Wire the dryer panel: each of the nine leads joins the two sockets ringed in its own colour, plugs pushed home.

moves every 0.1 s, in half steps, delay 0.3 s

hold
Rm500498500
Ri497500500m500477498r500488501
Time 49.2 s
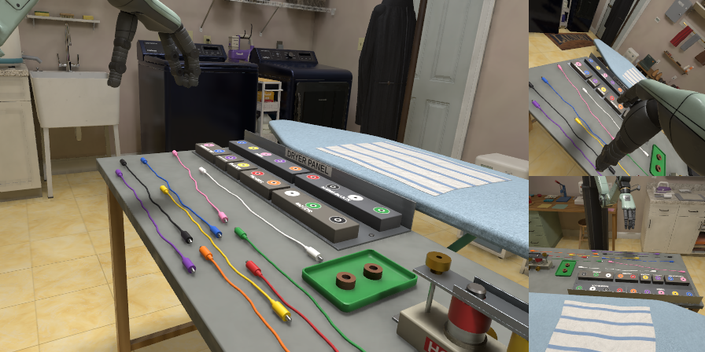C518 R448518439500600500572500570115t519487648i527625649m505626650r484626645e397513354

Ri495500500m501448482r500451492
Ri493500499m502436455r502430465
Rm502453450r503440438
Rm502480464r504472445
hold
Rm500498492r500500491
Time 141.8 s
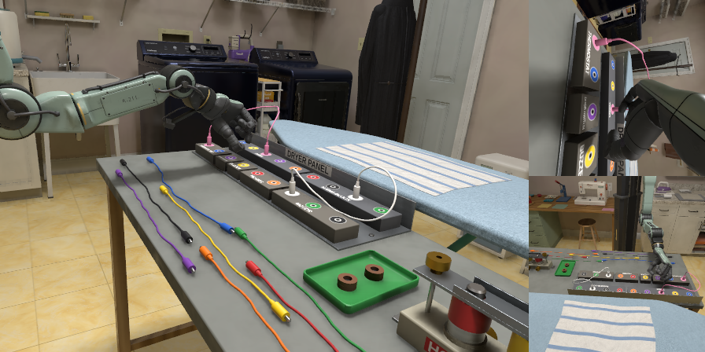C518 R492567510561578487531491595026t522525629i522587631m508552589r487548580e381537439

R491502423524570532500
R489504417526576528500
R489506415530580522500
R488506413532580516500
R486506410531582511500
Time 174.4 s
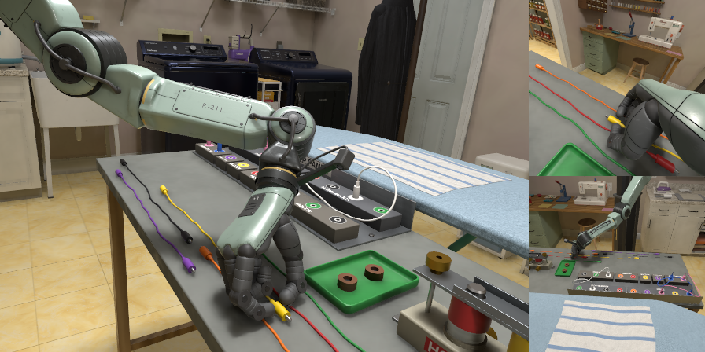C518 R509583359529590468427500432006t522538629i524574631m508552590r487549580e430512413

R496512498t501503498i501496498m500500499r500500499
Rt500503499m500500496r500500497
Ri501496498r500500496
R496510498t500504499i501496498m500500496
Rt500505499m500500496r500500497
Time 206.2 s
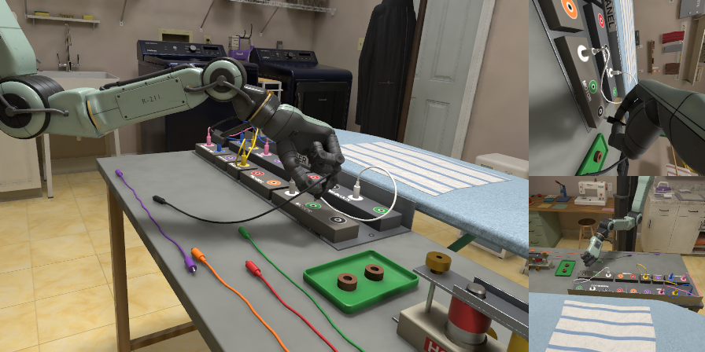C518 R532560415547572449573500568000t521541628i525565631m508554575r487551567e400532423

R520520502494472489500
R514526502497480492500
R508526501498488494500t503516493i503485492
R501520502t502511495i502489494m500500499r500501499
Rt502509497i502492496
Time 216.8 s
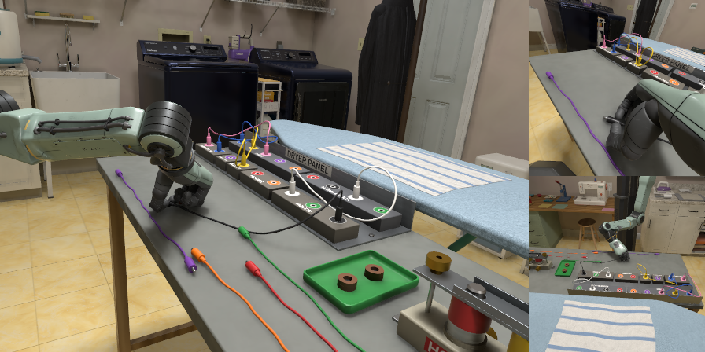C518 R455584443464591522552500586001t523539627i525565630m508552588r487549578e380538419

R525438506494496489500t501511496i502490495m500500496r500500497
R544424511490494480500t500507498i501493497m500500496r500500497
R563416517486492473500m500500496r500501497
R584420521483490465500m500500496r500501497
R597432524480488458500t501508497i501492496m500500496r500501497
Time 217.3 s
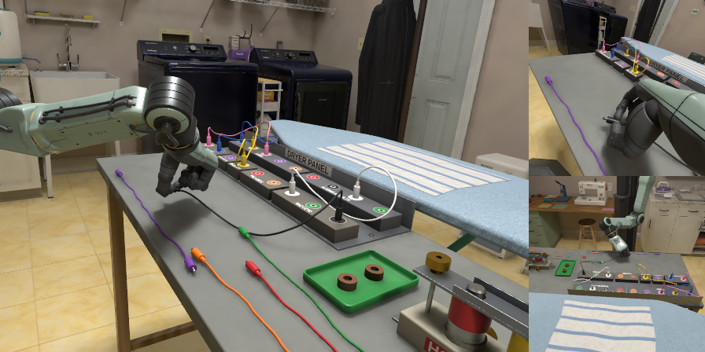C518 R459574443469593518549500587000t523540628i526565630m508552582r487549573e382538420

R606446526479486453500m500501497r500501497
R610462528479486450500t501510496i502491495
R614476530482486448500t501512494i502489493m500501499r500501498
R616486529483486445500t502514493i503488492r500502499
R618496528483486445500t502515492i503486491
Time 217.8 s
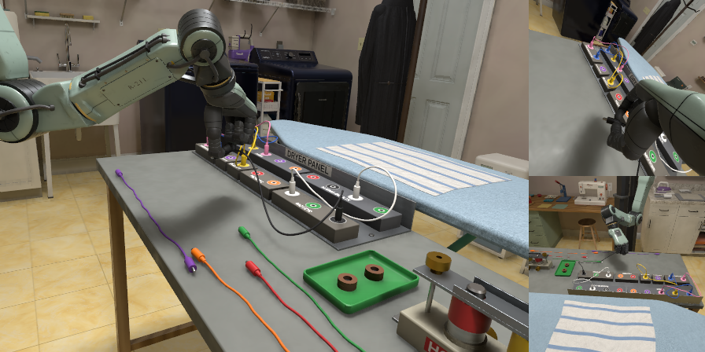C518 R489555450510599496538500593000t522540628i525565631m508553576r487550568e399533423

R616504526486486445500t502517491i503485490
R612512527488486446500t502517492
R608520525488486446500
R594532523490488452500
R577540518494490459500
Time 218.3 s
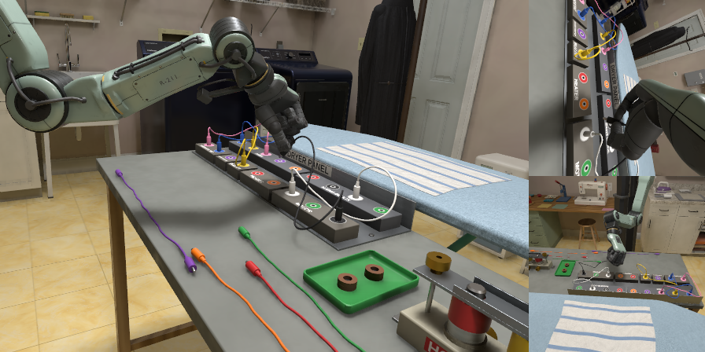C518 R521553456552584488525499597000t523540628i526565630m508554576r487552567e405530427

R551546511498494471500
R529548505499496483500
R513540500500498490500
R502528499499500496500
R499516498t502515492i502486491
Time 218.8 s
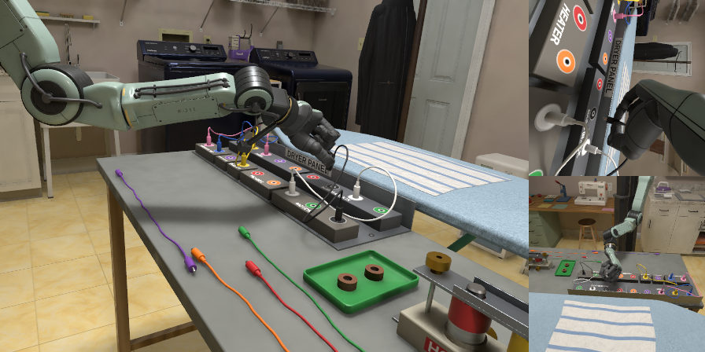C518 R543561462579560489516498599000t523540628i526565631m508554576r487552567e410527429

Rt502511495i501490494m500501499r500500499
Rt501507497i500493496
hold
hold
R499502506501500492500r500500501
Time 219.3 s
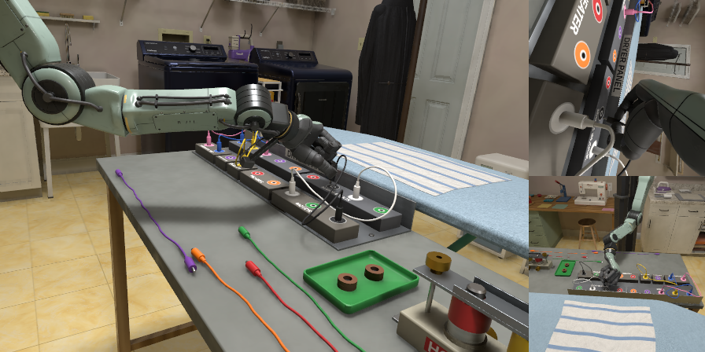C518 R544566462581558489515498599000t523540628i525565631m508554575r487552567e411526429

R500504510502500480500
R500506513503500478500t501508496m500500501
R499504511501502479500
R499502508501502482500
R501504504500500487500t501507497
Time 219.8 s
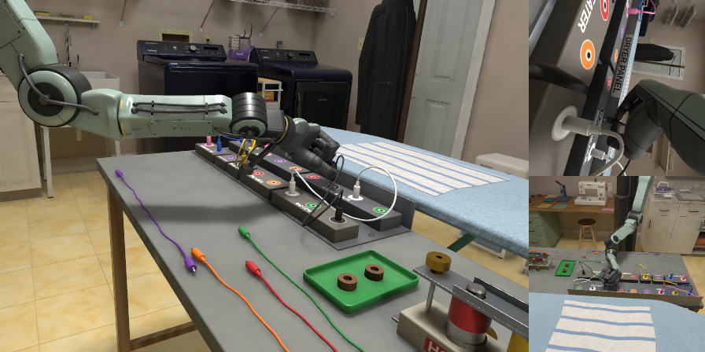C518 R545566463586551489515495599001t523540628i525565631m508555575r487552567e409528429

R500508503501500494500
R500512500
R500514500
R500514500
R498512501t502508496
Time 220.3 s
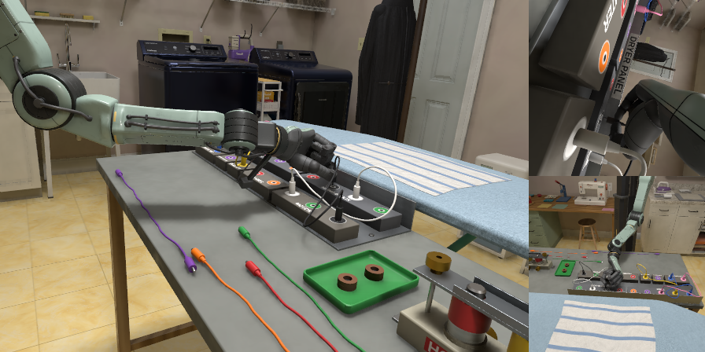C518 R545567465591540489515493599001t523540628i525565631m508555576r487552567e406529430

Rt502510496i502491495
Rt503512495i502489494
Rt503513494i503488493
Rt504518491i504484490
Rt505526484i506476482m500499501
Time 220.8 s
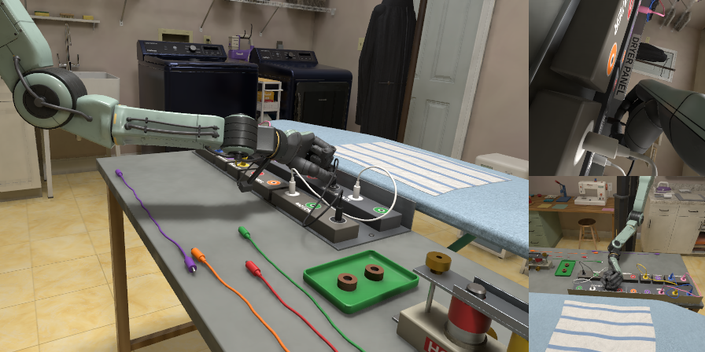C518 R545569465591540489515493599000t522540628i525565631m508555576r487552567e406529430

R500506500503500500500t505527484m500499500
R500508500504500502500t505529483i506474481
R500510500
R500516500
R500522500
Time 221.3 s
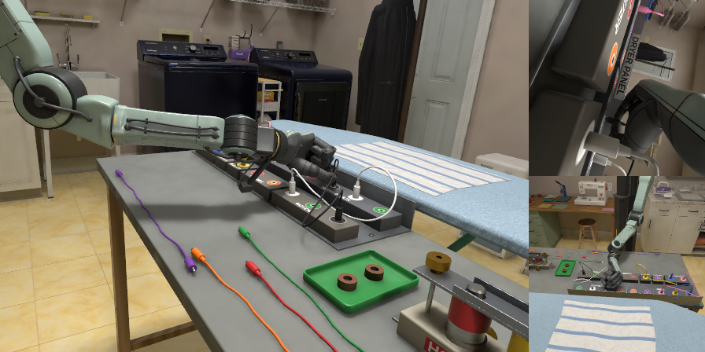C518 R545569465591540489516491598000t522541628i525565631m508554576r487552567e406529430

R500528500
R498532501
R498530501t505527483i507473479
R498534501
R500534500
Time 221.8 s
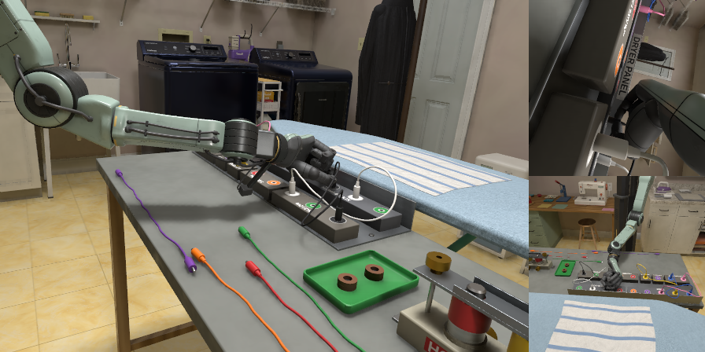C518 R545570465591541489516491598000t521542628i525565631m508554576r487552567e407528430

hold
hold
R498518501
R498504501
R500498500
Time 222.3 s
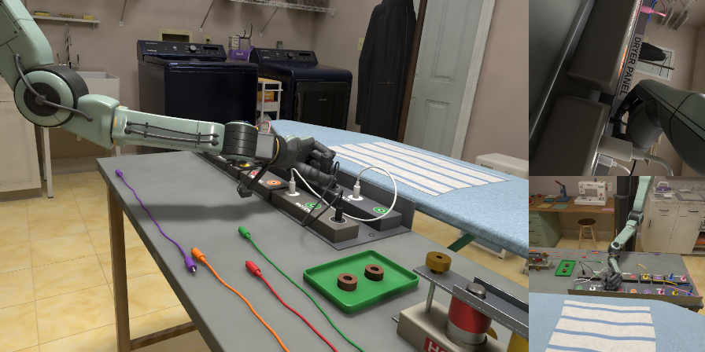C518 R545571465591540489516491598000t519542628i525566632m508554576r487552567e408528430

R500496500
R500496500
R500496500
R500496500502500499500
hold
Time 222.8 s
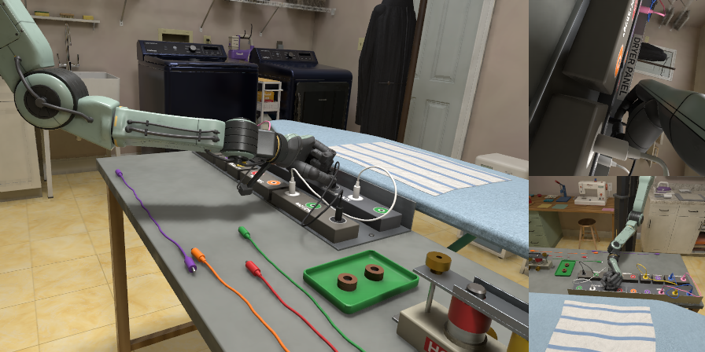C518 R545571465590542489516491598000t520542628i525565632m508554576r487552567e407529430

hold
R500502500t504521488i505478485
R500506500t501508497i501492496
Rt500499500i500500501
Ri500501500
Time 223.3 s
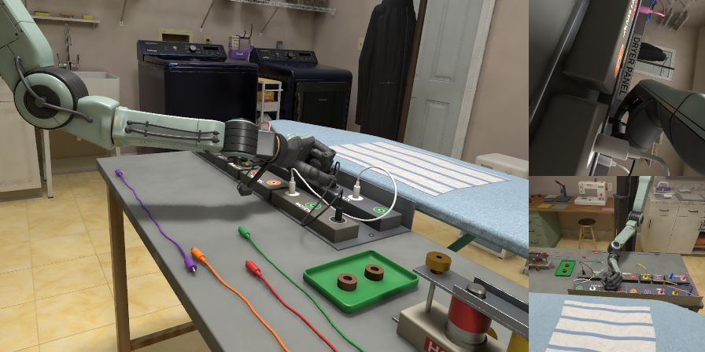C518 R545571465591541490515491598000t520542628i525565632m508554576r487552567e407529430

Rt501499500
R500504500t501499500i500501500
R493500501t501497500i500503500
R481492502t501493500i499508499m500499504r500498503
R470480503500500503500t501492500i498512498m500499508r500497507
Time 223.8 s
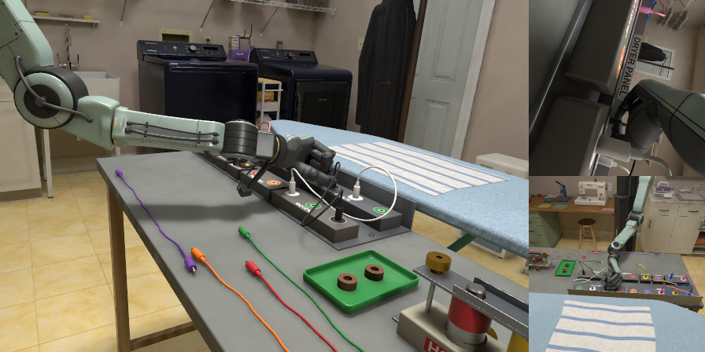C518 R545571465591541490516491598002t520540629i524567632m508554576r487552567e407529430

R461472502501502504500t501491500i498512499m500499510r500497508
R462466499502506509500t501490501i499510499r500498508
R466464496503510513500t500491501i499509500m499500505
R474462492503512518500t500495500m499500503r500500503
R479462489503514523500t500499499m500500503r500500502
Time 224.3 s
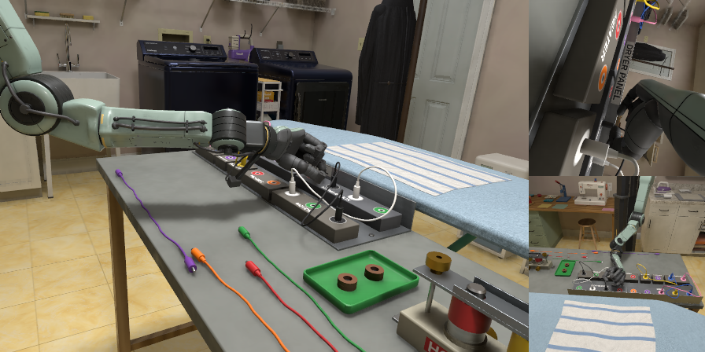C518 R538567465589544489517491598017t522530629i523581631m508552585r487549575e400532429

R481458485505518526500t500501500
R480456480508524529500
R479456476511528534500t500501500
R477456470515534536500
R472458464518542537500
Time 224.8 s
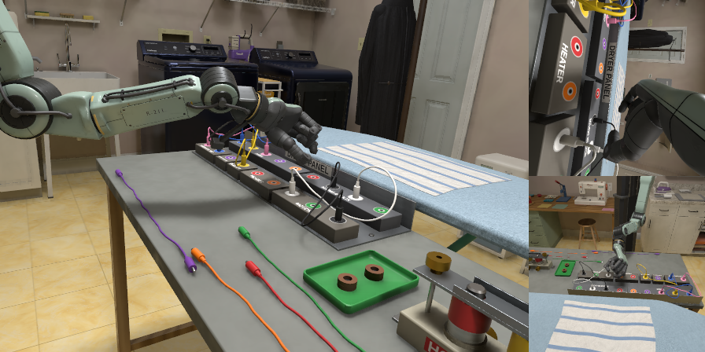C518 R530557461576561479532492594027t522524629i522588631m508552590r487548580e395534430

R470458458521548540500
R465460449525556539500
R460464442530562535500
R457472437533568533500
R453476433534572527500
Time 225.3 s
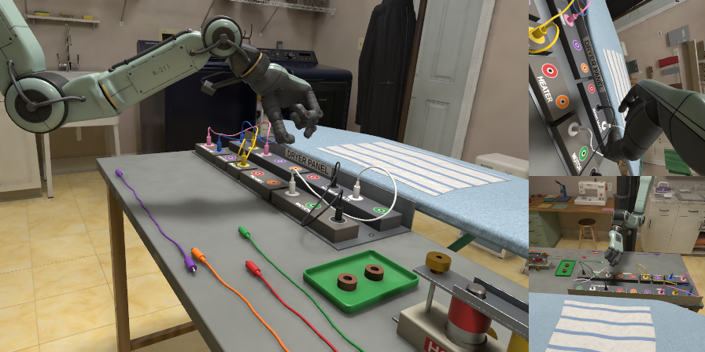C518 R521546451541586470567494574026t522525629i522588631m508552590r487548580e402531431

R450480430536576520500
R448488429535578516500
R445494429535578509500
R444500427534578504500
R444508427533580500500
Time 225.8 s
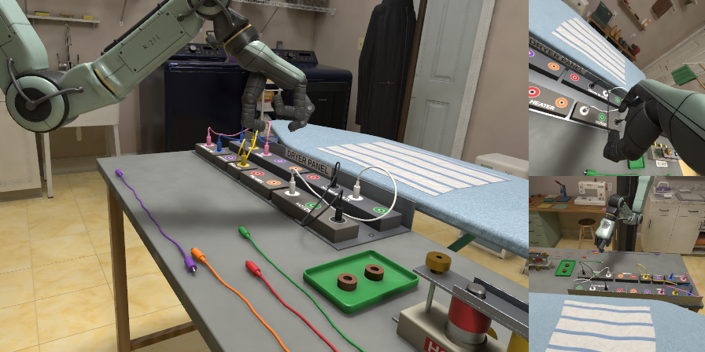C518 R506539433503599488599499514026t522525629i522588631m508552590r487548580e405530427

R444516427530580497500
R442526428525580493500
R442534431523580490500
R443544433519578488500
R446554433515576486500
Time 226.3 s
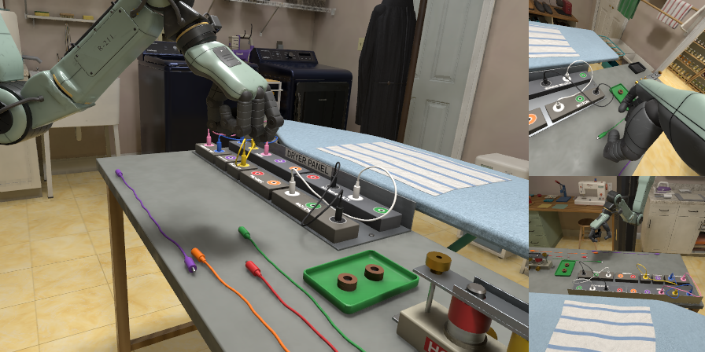C518 R491541415506598519581506442026t522525629i522588631m508552590r487548580e393535422

R447566438513572487500
R449576441509568488500
R457582447505560491500
R463584455504550495500
R470576465502540496500
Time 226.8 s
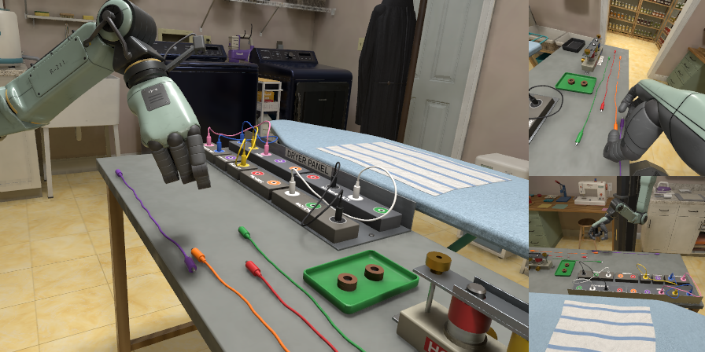C518 R477554396534592520524512404026t522525629i522588631m508552590r487548580e372540422

R478562474502530499500
R485544484500518500500
R493526491500510500500
R496514495500506500500
hold
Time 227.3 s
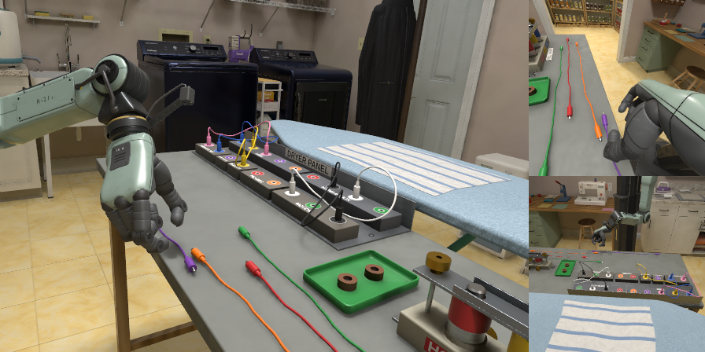C518 R469573386544590507486515402026t522525629i522588631m508552590r487548580e362540424

hold
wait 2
R506504501498506501500t500503500i500497500
R513508500498514501500t501505500i501493500
R521514501496524501500i501495500
R526518500494530502500t500503500i500495500
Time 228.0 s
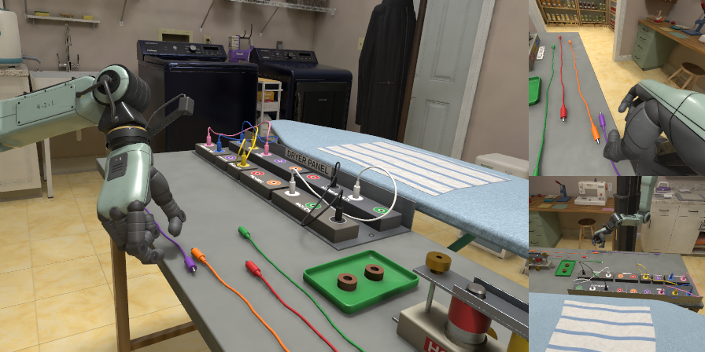C518 R468576385544590506482515403026t522525629i522588631m508552590r487548580e361540424

R527520499494530502500t500502500i501495500
R524518499494528502500t500502500
R517514499497520502500t500502500
R510510500498510501500t500503500i500499500
R503506500500504500500t500499500i500499500
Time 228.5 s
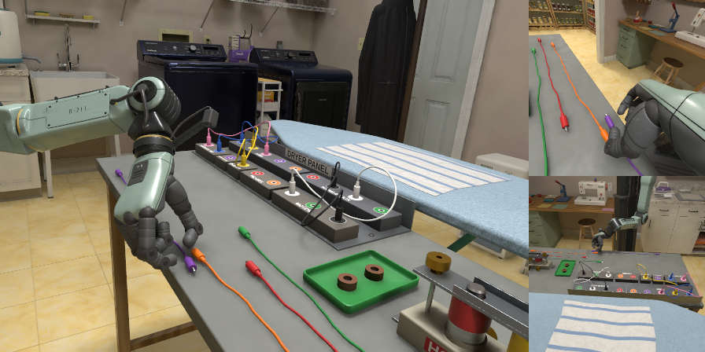C518 R474580384543590492461511409017t522530629i523580631m508552590r487548580e372540423

Rt500503499i500494498m500500498r500500498
Rt500508497i501490496m500499496r500500496
Rt500509497
Rt499498502i499506502m500501502r500500502
R500500500i498510504m500500503
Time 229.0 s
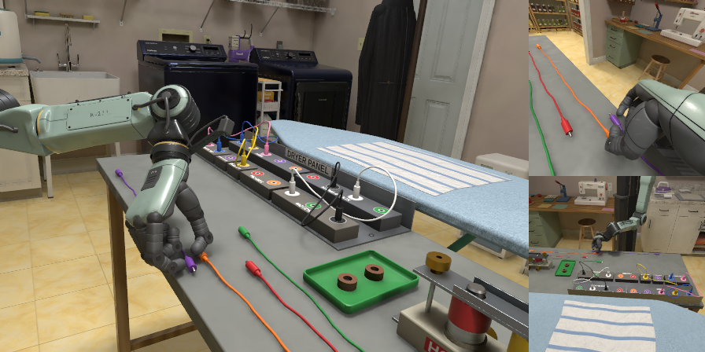C518 R476582384541590486451509413011t523534628i524576630m508552589r487548579e378539423

Rt499494503i498510503m500501503
R500504500t499500502i500496501
R500510500t500504501i501495500
R500514500t500504500i501494499
R500516500i501495499
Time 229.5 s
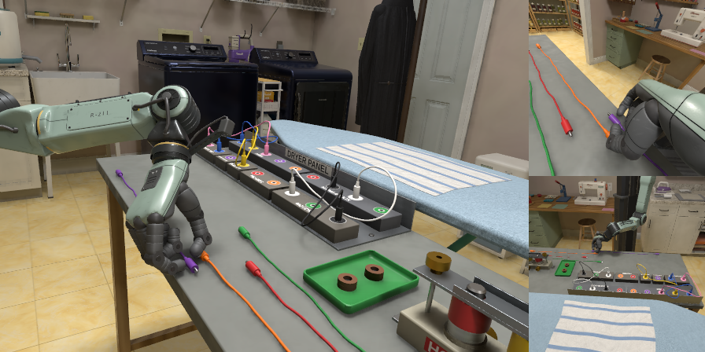C518 R476582384541590486452509413011t523536628i523579631m508552589r487548580e378539423

R500516500i501495500
R502516499i500495500
Rt498497501i500495500
Rt499499501i500499499
Rt499504499i501496497m500500498r500500498
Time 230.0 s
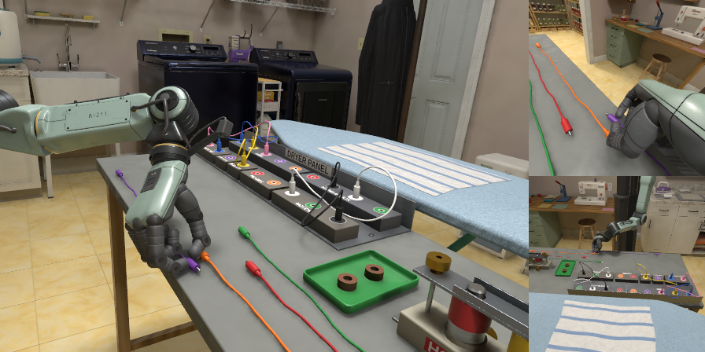C518 R476583384542590487452510413002t524540627i525570631m508552589r487548580e378539423

Rt500509497i502493495m500499496r500500496
Rt500510497i502491495
Rm500500496r500500496
Rt499511497i501490495m500500496r500500497
Rm500500496r500500497
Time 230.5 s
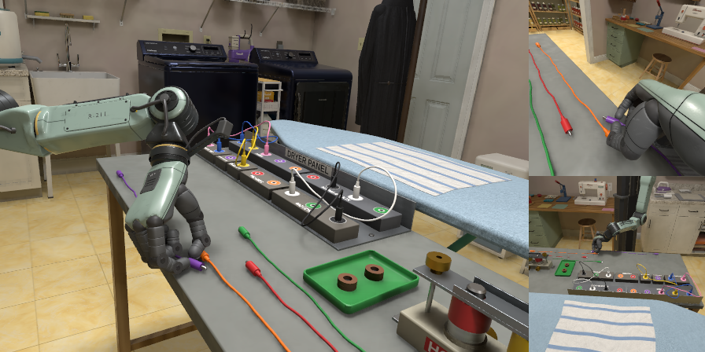C518 R476583384542590487452510413000t524541627i525567630m508552588r487548578e378539423

R500510500t500515494i502486492m500500496r500501497
R500504500t501516493i503484491m500500496r500501497
R502492499t501517492i502483490m500500496r500501497
R503478500m500501497r500501497
R500470500t503516492i501483489m500501498
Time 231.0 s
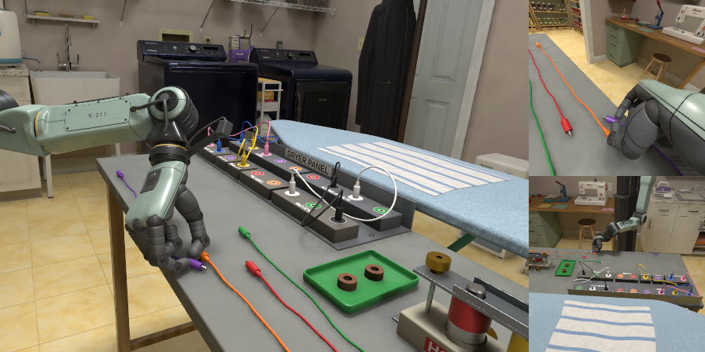C518 R476583384542590487452510413000t524542627i527567631m508552581r487549572e378539423

R500476500t503512494i503487492m500501498r500501498
R500486500t502508496i502491495m500501498r500501498
R500494500t500506498i501495498r500502499
Rt501508497i501493497
Rt501510496i501491496
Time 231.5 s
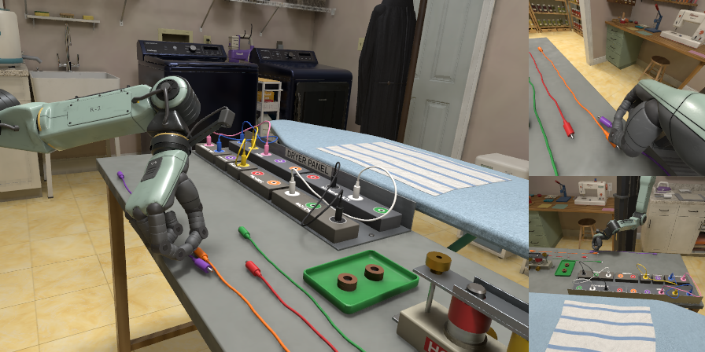C518 R476578384541590486452509413000t523547626i526561628m508553577r487550568e379539423

Rt501512494i501489494
Rt502514493i501487493
R500500500t502516492i501487492
Rt502511495i501491495m500501498r499501498
Rt501507496i501496497m500501497r499501497
